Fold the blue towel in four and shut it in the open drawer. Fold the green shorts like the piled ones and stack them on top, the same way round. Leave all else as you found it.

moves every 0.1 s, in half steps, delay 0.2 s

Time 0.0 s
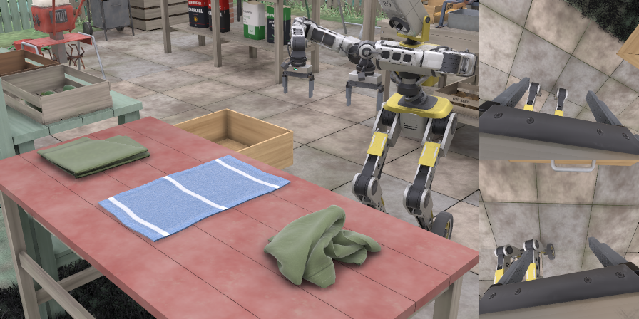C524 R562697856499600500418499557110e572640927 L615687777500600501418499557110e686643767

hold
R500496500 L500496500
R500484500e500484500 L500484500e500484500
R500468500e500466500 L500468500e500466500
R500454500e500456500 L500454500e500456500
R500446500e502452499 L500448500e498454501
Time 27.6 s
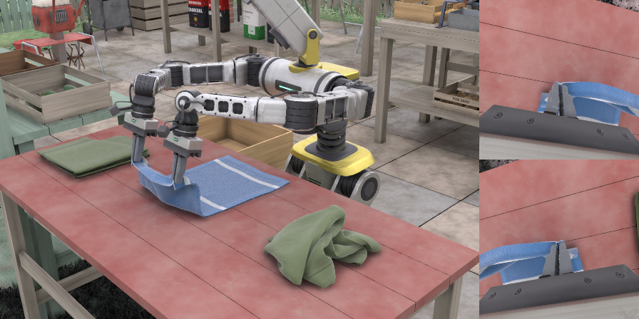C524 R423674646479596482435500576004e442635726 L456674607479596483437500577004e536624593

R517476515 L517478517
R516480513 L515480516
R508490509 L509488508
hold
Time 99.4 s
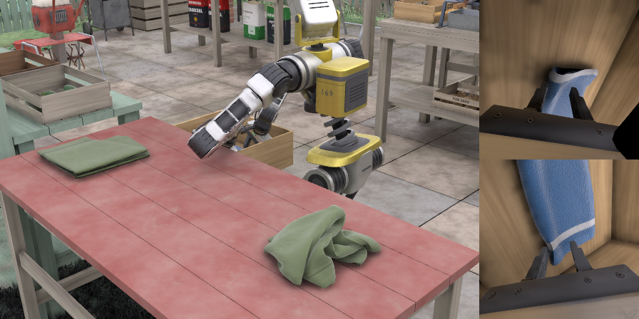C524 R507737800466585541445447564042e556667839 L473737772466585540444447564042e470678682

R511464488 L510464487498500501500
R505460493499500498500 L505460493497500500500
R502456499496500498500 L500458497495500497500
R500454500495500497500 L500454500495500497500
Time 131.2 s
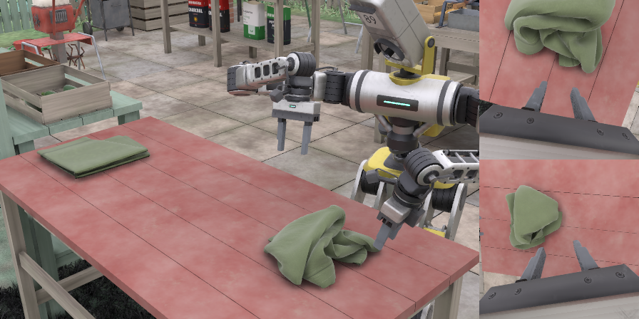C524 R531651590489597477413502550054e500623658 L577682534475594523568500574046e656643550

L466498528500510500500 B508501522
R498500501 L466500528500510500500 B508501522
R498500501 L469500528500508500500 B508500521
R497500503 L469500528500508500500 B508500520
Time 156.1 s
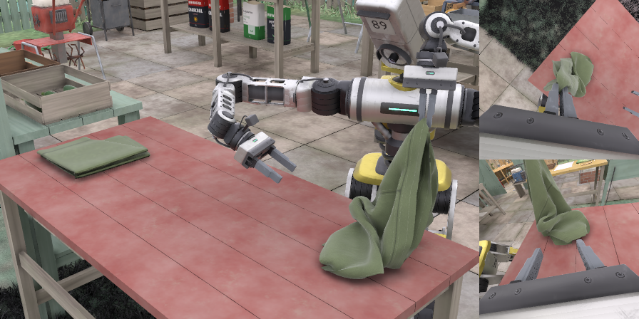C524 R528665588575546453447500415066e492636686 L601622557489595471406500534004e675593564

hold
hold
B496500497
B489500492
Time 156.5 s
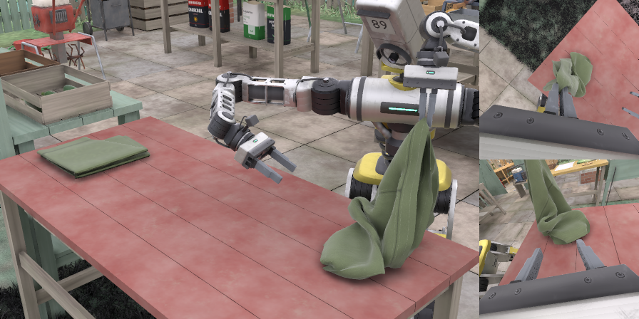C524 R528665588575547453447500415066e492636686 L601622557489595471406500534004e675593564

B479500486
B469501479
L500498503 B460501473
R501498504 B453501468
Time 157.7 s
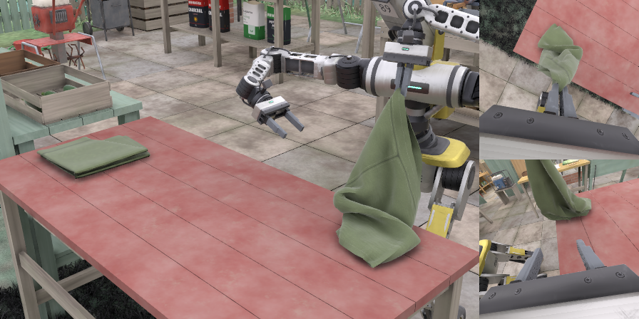C524 R542665672558547433424500435066e536636776 L603622620481595475420500560004e676593605

B441502459
B446502463
B453502467
L499500498500502500500 B460501472
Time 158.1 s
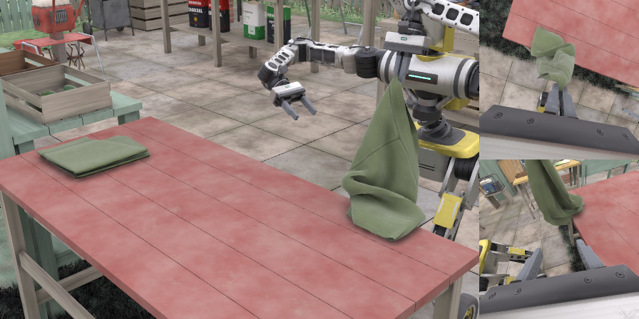C524 R556665706549547426417500445066e563636809 L610622646478595478428500569004e680593622

L499500498 B469500478
B478500485
R499500496 L500500497500500500500 B487500491
hold
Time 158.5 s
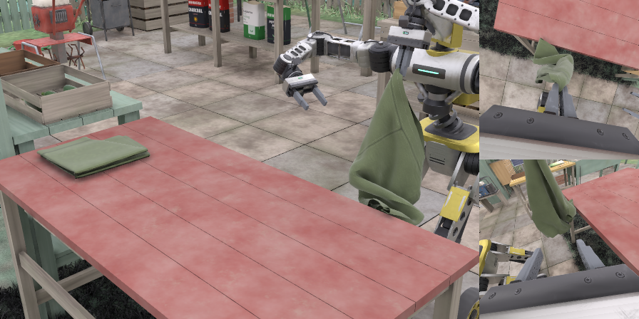C524 R565665724543547423413500451066e580636827 L614622661477595479433500575004e682593631

hold
hold
hold
hold
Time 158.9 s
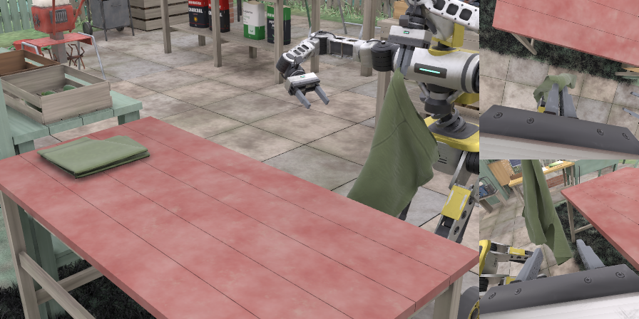C524 R566665724543547423413500451066e581636828 L615622661477595480434500575004e683593632

hold
hold
hold
hold
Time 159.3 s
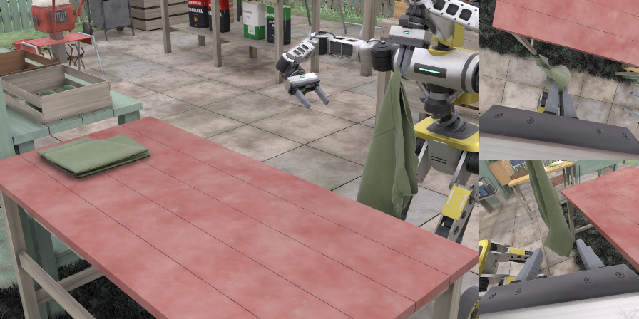C524 R566665724543547423413500451066e581636828 L615622661477595479434500575004e683593632

hold
hold
hold
hold
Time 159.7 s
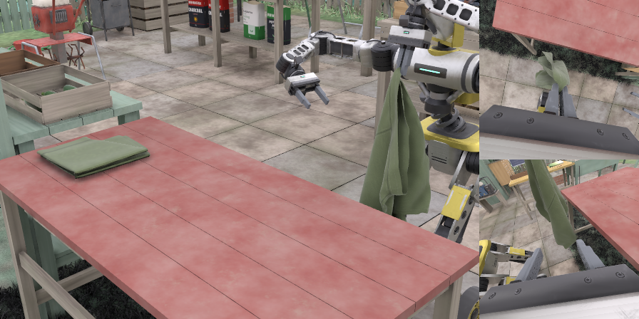C524 R566665724543547423413500451066e581636828 L615622661477595479434500575004e683593632

hold
hold
hold
hold
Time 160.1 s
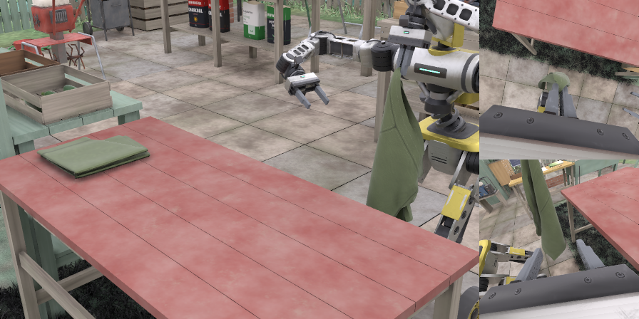C524 R566665724543547423413500451066e581636828 L615622661477595480434500575004e683593632

hold
hold
hold
hold
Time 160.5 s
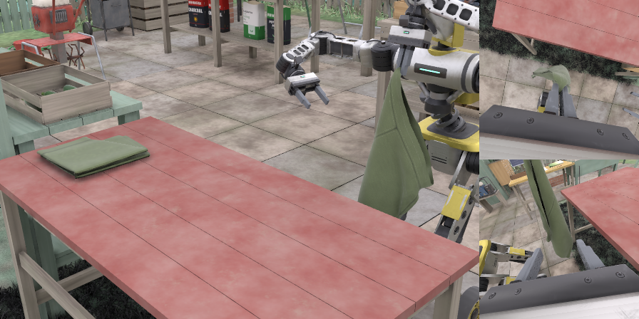C524 R566665724543547423413500451066e581636828 L615622661477595479434500575004e683593632

hold
hold
hold
hold
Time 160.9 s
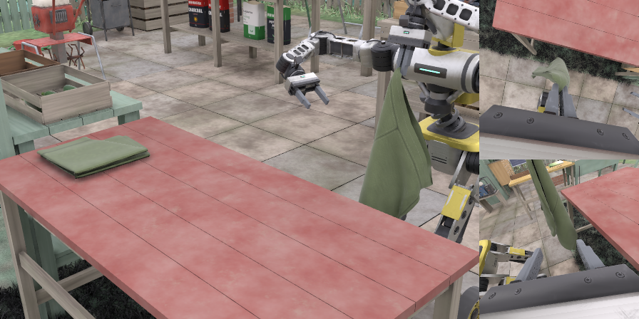C524 R566665724543547423413500451066e581636828 L615622661477595479434500575004e683593632

hold
hold
hold
hold
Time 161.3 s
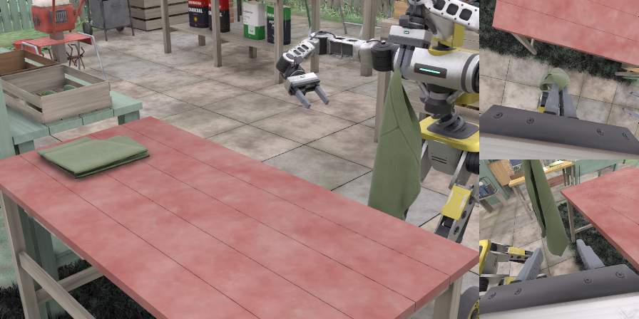C524 R566665724543547423413500451066e581636828 L615622661477595479434500575004e683593632

hold
hold
hold
hold
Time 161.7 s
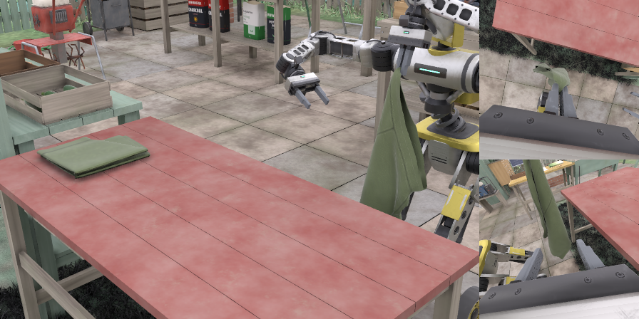C524 R566665724543547423413500451066e581636828 L615622661477595479434500575004e683593632

hold
hold
hold
hold
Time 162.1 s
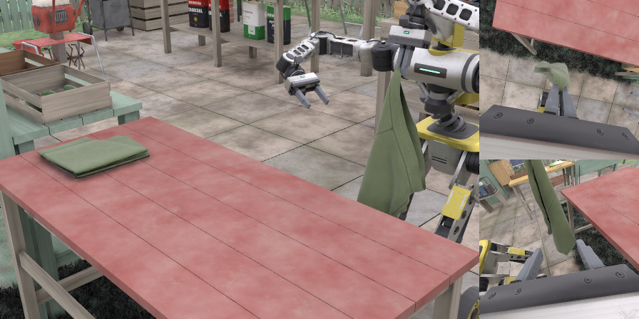C524 R566665724543547423413500451066e581636828 L615622661477595479434500575004e683593632

hold
hold
hold
hold
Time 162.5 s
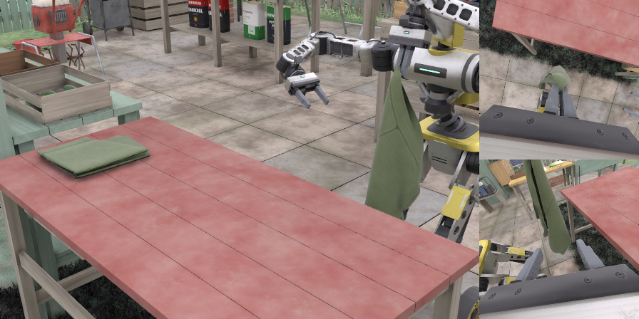C524 R566665724543547423413500451066e581636828 L615622661477595479434500575004e683593632

hold
hold
hold
hold
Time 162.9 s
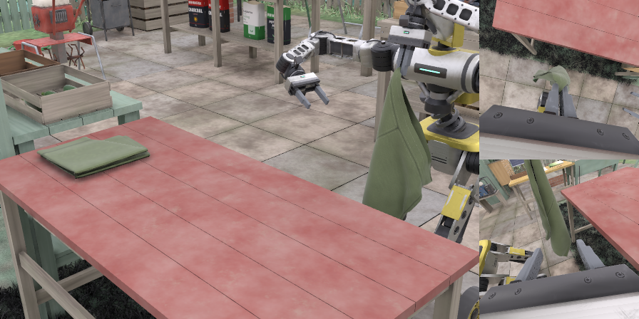C524 R566665724543547423413500451066e581636828 L615622661477595479434500575004e683593632

hold
hold
hold
hold
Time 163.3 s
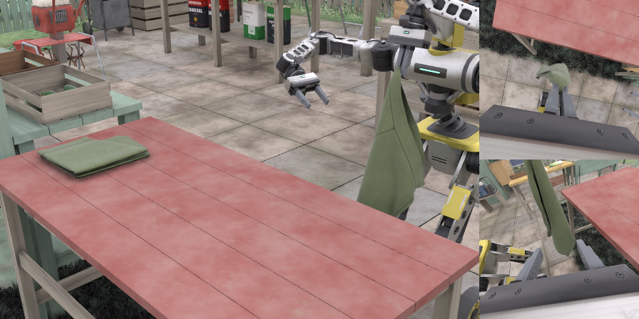C524 R566665724543547423413500451066e581636828 L615622661477595479434500575004e683593632

hold
hold
hold
hold
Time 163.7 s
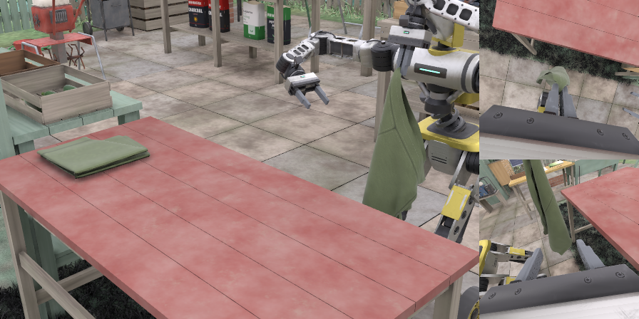C524 R566665724543547423413500451066e581636828 L615622661477595479434500575004e683593632

hold
hold
hold
hold
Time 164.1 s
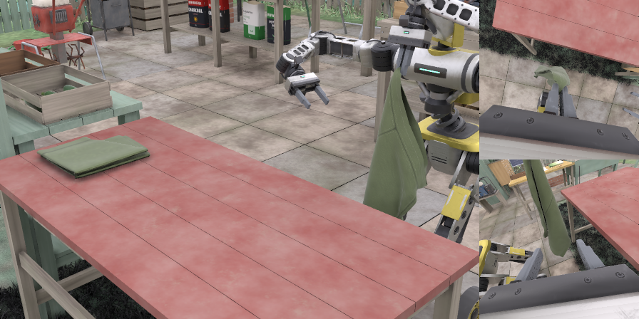C524 R566665724543547423413500451066e581636828 L615622661477595479434500575004e683593632

hold
hold
hold
hold
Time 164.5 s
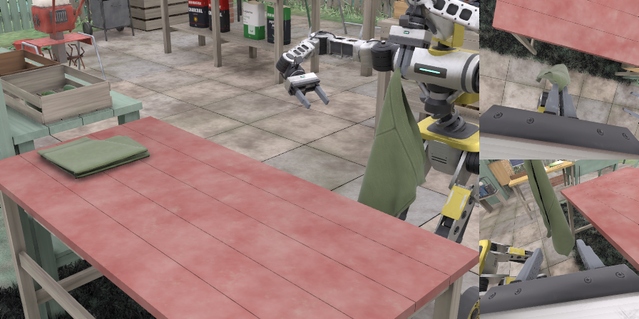C524 R566665724543547423413500451066e581636828 L615622661477595479434500575004e683593632

hold
hold
hold
hold
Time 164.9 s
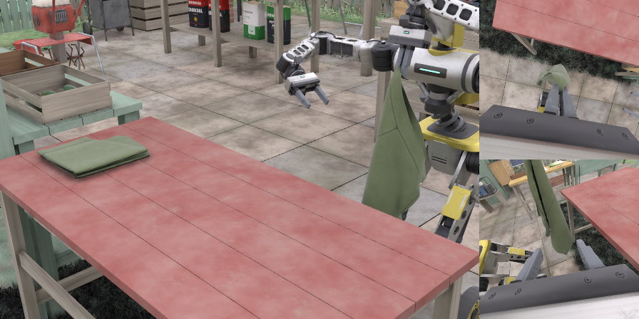C524 R566665724543547423413500451066e581636828 L615622661477595479434500575004e683593632

hold
hold
hold
hold
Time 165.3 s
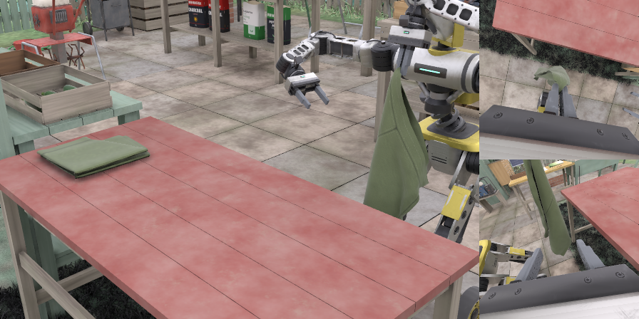C524 R566665724543547423413500451066e581636828 L615622661477595479434500575004e683593632

hold
hold
hold
hold
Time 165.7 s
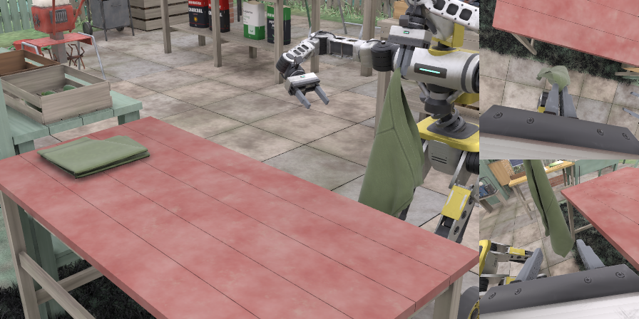C524 R566665724543547423413500451066e581636828 L615622661477595479434500575004e683593632

hold
hold
hold
hold
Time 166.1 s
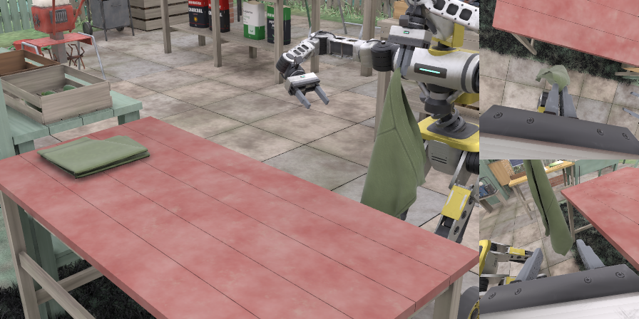C524 R566665724543547423413500451066e581636828 L615622661477595479434500575004e683593632

hold
hold
hold
hold
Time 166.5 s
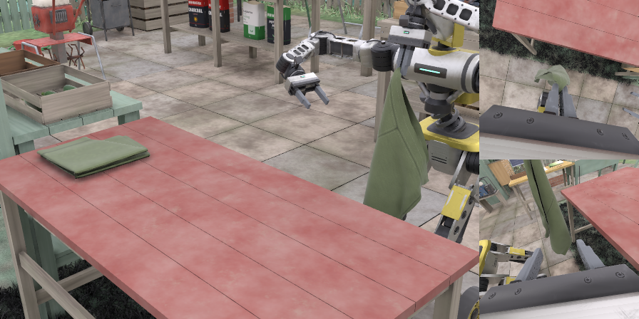C524 R566665724543547423413500451066e581636828 L615622661477595479434500575004e683593632

hold
hold
hold
hold
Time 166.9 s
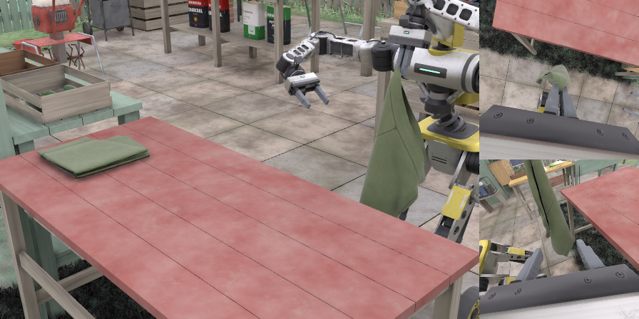C524 R566665724543547423413500451066e581636828 L615622661477595479434500575004e683593632

hold
hold
hold
hold
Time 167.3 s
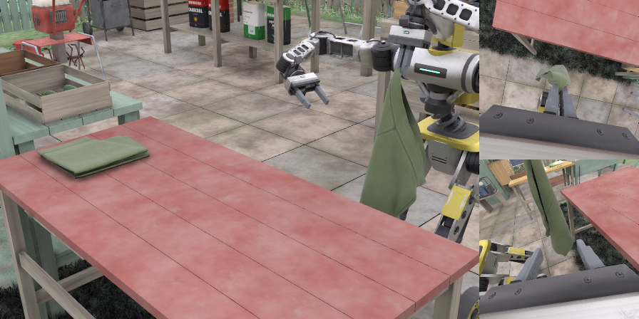C524 R566665724543547423413500451066e581636828 L615622661477595479434500575004e683593632

hold
hold
hold
hold
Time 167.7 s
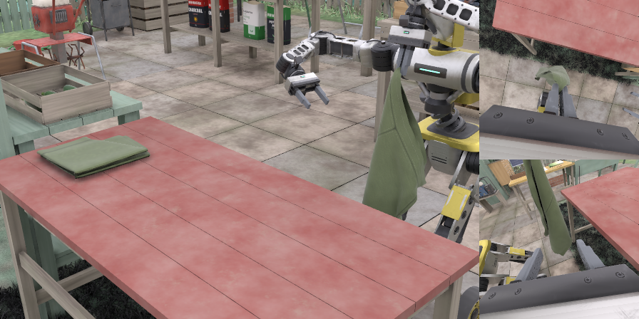C524 R566665724543547423413500451066e581636828 L615622661477595479434500575004e683593632

hold
hold
hold
hold
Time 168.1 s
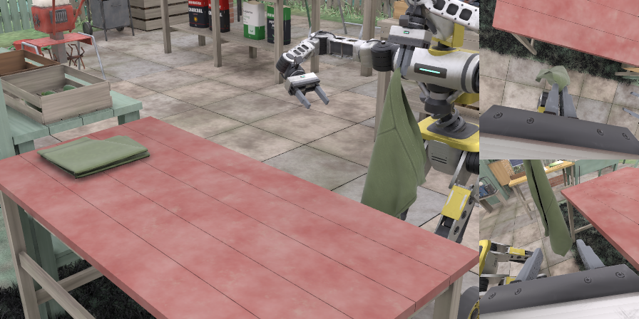C524 R566665724543547423413500451066e581636828 L615622661477595479434500575004e683593632

hold
hold
hold
hold
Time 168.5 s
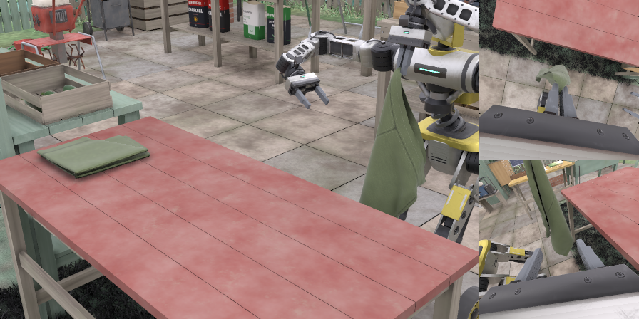C524 R566665724543547423413500451066e581636828 L615622661477595479434500575004e683593632

hold
hold
hold
hold
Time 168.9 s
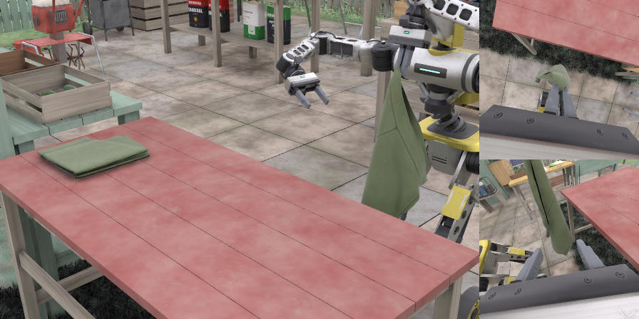C524 R566665724543547423413500451066e581636828 L615622661477595479434500575004e683593632

hold
hold
hold
hold
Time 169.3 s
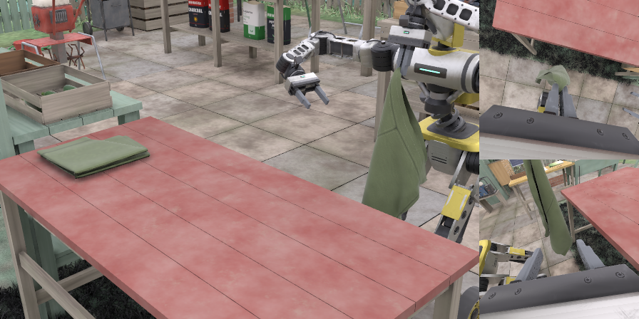C524 R566665724543547423413500451066e581636828 L615622661477595479434500575004e683593632

hold
hold
hold
hold
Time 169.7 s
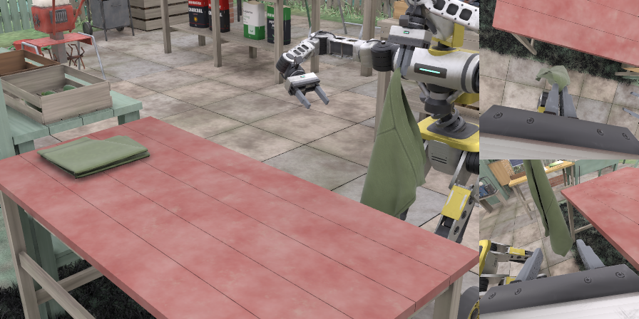C524 R566665724543547423413500451066e581636828 L615622661477595479434500575004e683593632

hold
hold
hold
hold
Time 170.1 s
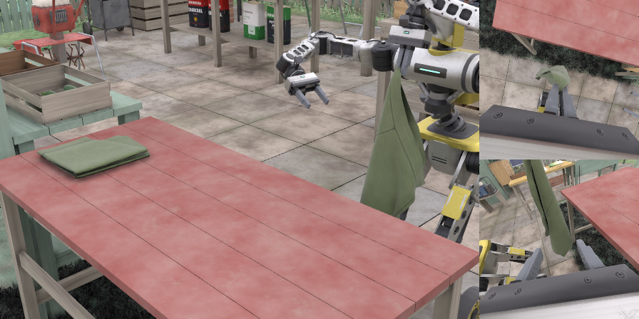C524 R566665724543547423413500451066e581636828 L615622661477595479434500575004e683593632

hold
hold
hold
hold
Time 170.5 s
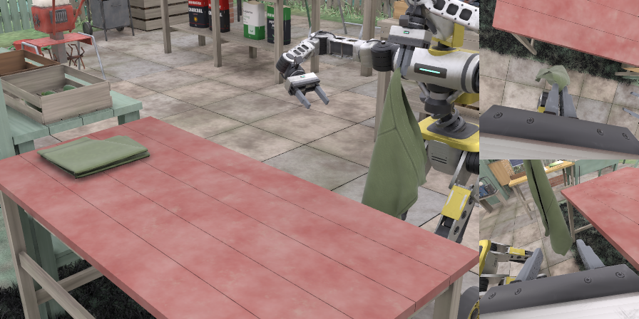C524 R566665724543547423413500451066e581636828 L615622661477595479434500575004e683593632

hold
hold
hold
hold
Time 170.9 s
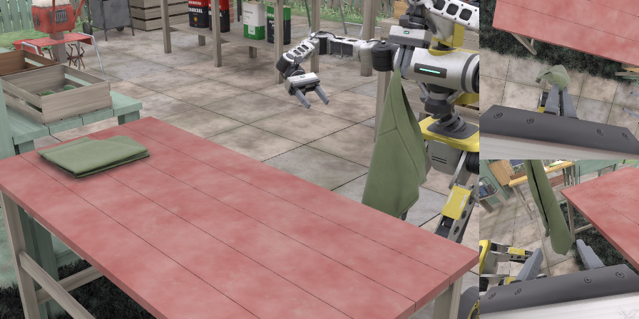C524 R566665724543547423413500451066e581636828 L615622661477595479434500575004e683593632

hold
hold
hold
hold
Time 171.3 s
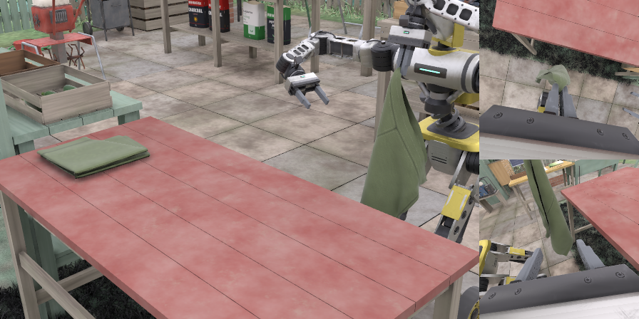C524 R566665724543547423413500451066e581636828 L615622661477595479434500575004e683593632

hold
hold
hold
hold
hold
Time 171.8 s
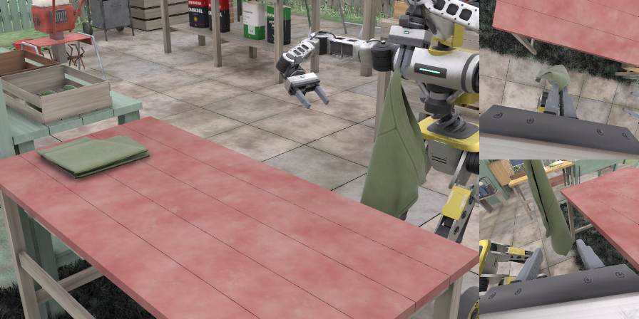C524 R566665724543547423413500451066e581636828 L615622661477595479434500575004e683593632

hold
hold
hold
hold
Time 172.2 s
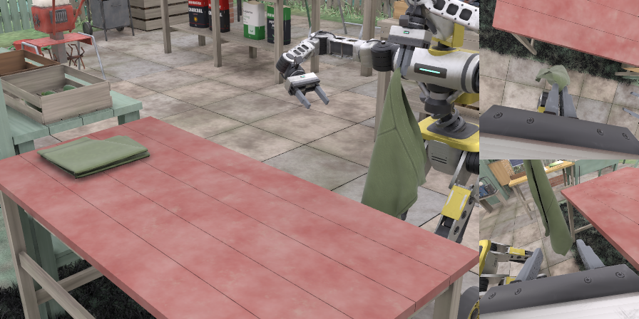C524 R566665724543547423413500451066e581636828 L615622661477595479434500575004e683593632

hold
hold
hold
hold
hold
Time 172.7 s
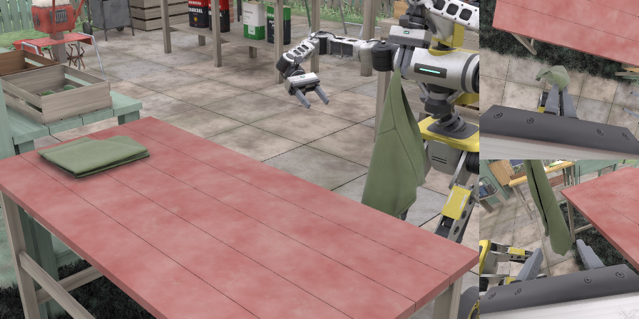C524 R566665724543547423413500451066e581636828 L615622661477595479434500575004e683593632

hold
hold
hold
hold
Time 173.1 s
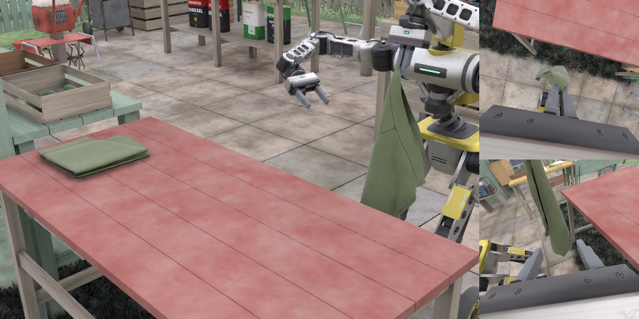C524 R566665724543547423413500451066e581636828 L615622661477595479434500575004e683593632

hold
hold
hold
hold
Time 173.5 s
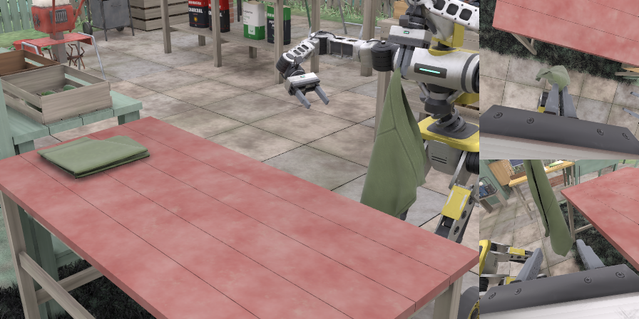C524 R566665724543547423413500451066e581636828 L615622661477595479434500575004e683593632

hold
hold
hold
hold
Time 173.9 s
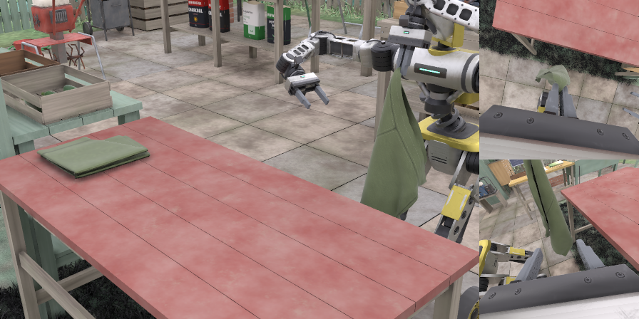C524 R566665724543547423413500451066e581636828 L615622661477595479434500575004e683593632

hold
hold
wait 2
R502502499 L500500500499506498500
R503504497 L502500499497512497500
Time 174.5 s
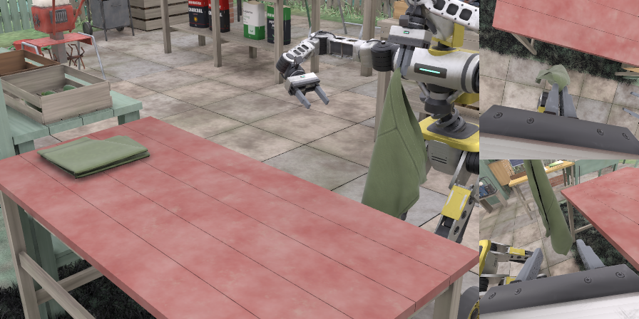C524 R566665724543547423413500451066e581636828 L615622661477595479434500575004e683593632

R503506497499500498500 L502500499497514497500
R503506497 L502500499497514497500
R503506497497498500500 L502500499496516495500
R503508497 L502498499496518495500
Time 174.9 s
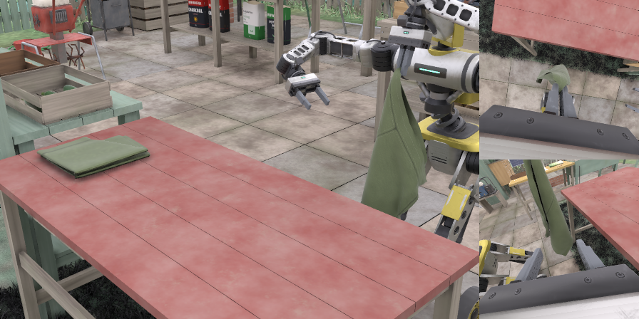C524 R566666724543546423413501451066e581636828 L615623661477595480440502580004e683594632

R503508497 L502498499495518497500e507494502
R504508499499500498500 L503500497495518497500e515486506
R504508499 L503500497496520495500
R503508497 L502500499496522495500
